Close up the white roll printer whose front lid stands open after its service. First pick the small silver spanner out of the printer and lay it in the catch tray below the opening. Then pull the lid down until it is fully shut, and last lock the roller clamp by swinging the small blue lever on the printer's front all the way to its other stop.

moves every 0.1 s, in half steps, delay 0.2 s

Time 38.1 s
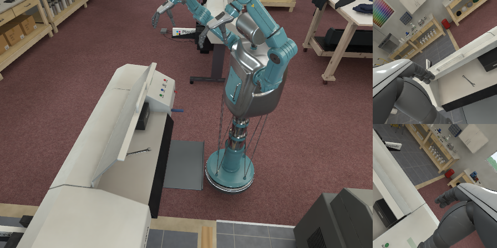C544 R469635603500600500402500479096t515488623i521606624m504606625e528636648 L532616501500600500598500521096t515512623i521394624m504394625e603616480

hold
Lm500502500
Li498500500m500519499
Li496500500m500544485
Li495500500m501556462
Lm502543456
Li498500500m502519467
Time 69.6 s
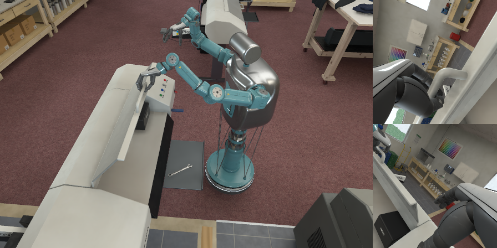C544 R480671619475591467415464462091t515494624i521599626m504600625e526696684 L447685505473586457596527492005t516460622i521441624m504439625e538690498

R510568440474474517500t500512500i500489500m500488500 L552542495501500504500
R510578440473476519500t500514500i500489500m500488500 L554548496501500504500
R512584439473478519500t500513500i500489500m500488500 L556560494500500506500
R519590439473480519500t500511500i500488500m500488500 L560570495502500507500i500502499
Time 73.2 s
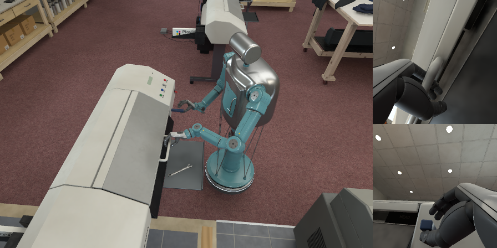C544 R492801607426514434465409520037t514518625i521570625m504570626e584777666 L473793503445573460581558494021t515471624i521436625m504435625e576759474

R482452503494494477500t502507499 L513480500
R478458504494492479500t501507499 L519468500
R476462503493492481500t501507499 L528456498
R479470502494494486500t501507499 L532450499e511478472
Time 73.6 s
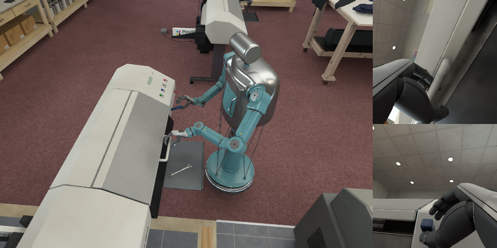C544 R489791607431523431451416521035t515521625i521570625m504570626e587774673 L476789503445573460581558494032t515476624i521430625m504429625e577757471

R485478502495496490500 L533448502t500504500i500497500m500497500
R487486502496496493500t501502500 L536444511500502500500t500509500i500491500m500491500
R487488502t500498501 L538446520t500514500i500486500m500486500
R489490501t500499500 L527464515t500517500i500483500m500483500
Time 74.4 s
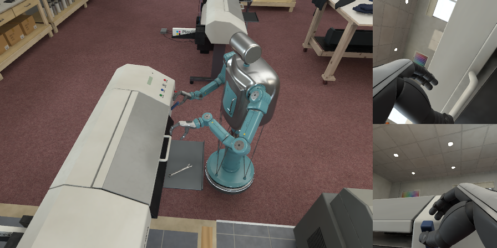C544 R484784607438528427440423522037t515519625i521570625m504570626e585772676 L487772505444572460581559493075t515498624i521407626m504408625e580753465

Rt500508499 Li500496499
Rt500509499
Rt500509499 L498502499
Rt500510499
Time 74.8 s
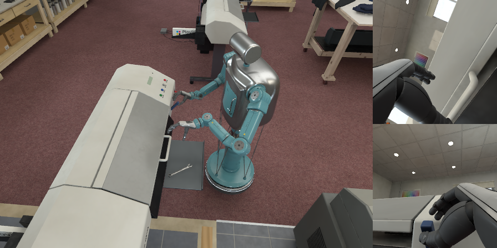C544 R484784607438528426440423522036t515520625i521570625m504570626e584772676 L487772505443572460581559493096t515512623i521395624m504394625e580753465

Rt500510499
Rt500511499
hold
Rt500512498
hold
Rt500512498
Rt500512498
Rt500512498
Rt500513498
hold
Rt500513497
hold
Rt500513497
hold
Rt499513497
hold
Rt499514497
hold
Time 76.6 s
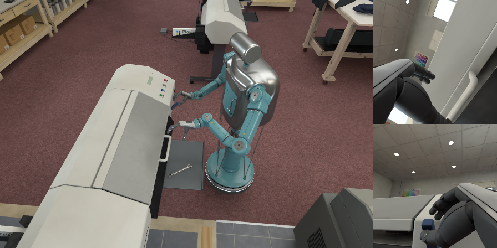C544 R485784607438528426440423521033t515523624i521570625m504570626e585772676 L487772505443572460580559493096t515512623i521394624m504394625e580753465

Rt500514497 L498500501
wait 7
R504500501t500515497 L509490505
R515500500 L515482511502500501500
R528486498 L512484508
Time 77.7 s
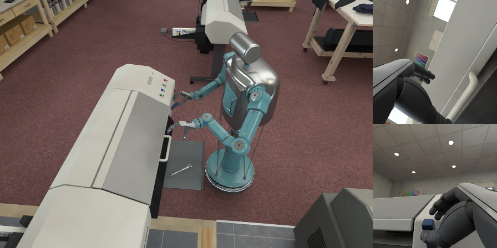C544 R485785607438528426440423521032t515523624i521570625m504570626e585772676 L487772506443572460581559493096t515512623i521394624m504394625e580753465

R536466498t501509498
R545456497498500501500t502506499
R552456495498498501500t501498501i500501500m500501500
R564462495496494501500t500484502i500507500m500507500
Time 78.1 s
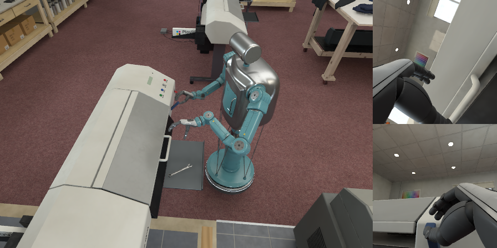C544 R491780607438527427441423522021t515534622i521570625m504570626e592771677 L489769507443573461580559493096t515512623i521394624m504394625e580753465

R573466495493492502500t500477502i500512500m500512500
R564474497495492503500t500475501i500516500m500516500
R545484497496494501500t500477500i500518500m500518500
R521494498t500479500i500518500m500518500
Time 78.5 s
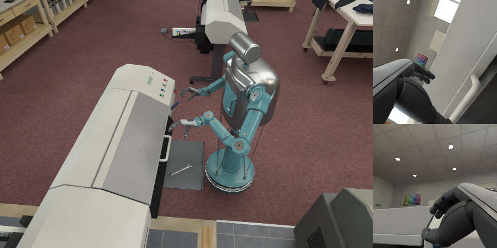C544 R504772606440524423440423522045t515519624i521579625m504579626e602766681 L489769507443572461580559493096t515512623i521394624m504394625e580753465

Rt500481499i500517499m500518500
R500500500t500486498i500512498m500513499
R500500500m500508499
hold
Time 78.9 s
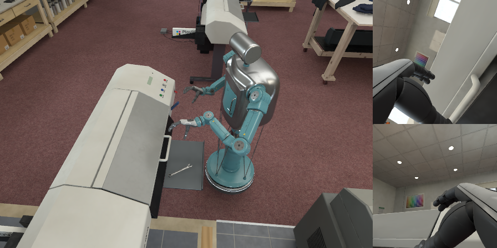C544 R509771605442523422440423522094t515492624i521602625m504601626e604764682 L489769507443573461580559493096t515512623i521394624m504394625e580753465

hold
Ri500501500
hold
L502498501
hold
L500500500
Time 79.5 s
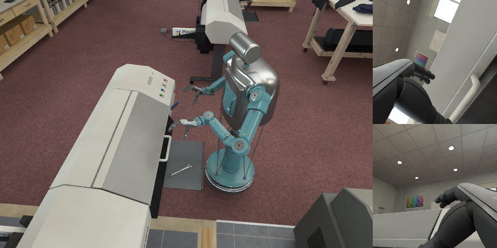C544 R509771605442523422440423522096t515488623i521606624m504606625e603764682 L489769507443573461580559493096t515512623i521394624m504394625e580753465

hold
hold
hold
hold
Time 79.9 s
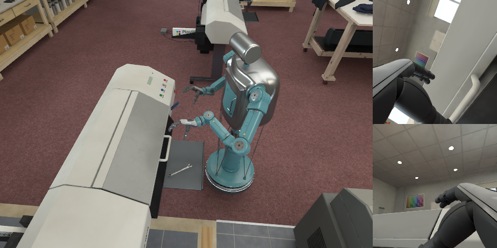C544 R509771605442523422440423522096t515488623i521606624m504606625e603764682 L489769507443573461580559493096t515512623i521394624m504394625e580753465

hold
hold
hold
hold
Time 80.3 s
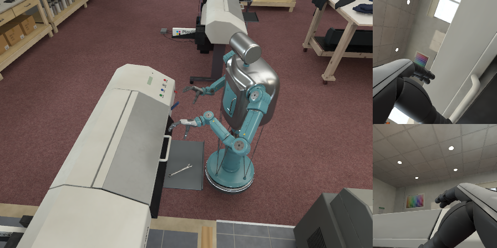C544 R509771605442523422440423522096t515488623i521606624m504606625e603764682 L489769507443573461580559493096t515512623i521394624m504394625e580753465

hold
hold
hold
hold
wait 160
done
